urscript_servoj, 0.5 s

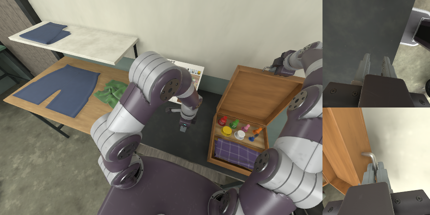R joints 13 37 9 53 15 39 -112, 708 -305 396, 69 1 -73, 73 1 69, 10. L joints -28 14 24 110 0 32 -61, 359 29 181, 0 0 -100, -100 -1 0, 28. Torso joints 732. Base. Head 21 54. Camera 12 25 799, 55 21 -81, 36 -93 0
servoj([0.2325, 0.6424, 0.1603, 0.9250, 0.2646, 0.6884, -1.9537]) # right
rq_move(228) # right
servoj([-0.4921, 0.2406, 0.4123, 1.9204, -0.0038, 0.5652, -1.0636]) # left
rq_move(178) # left
set_torso([0.732])
set_base([0.000, 0.000, 0.0000])
set_head([0.3631, 0.9360])

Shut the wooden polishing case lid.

servoj([0.2380, 0.5669, 0.1899, 0.9986, 0.2716, 0.6718, -1.9661]) # right
rq_move(237) # right
servoj([-0.4930, 0.2384, 0.4127, 1.9227, -0.0043, 0.5641, -1.0624]) # left
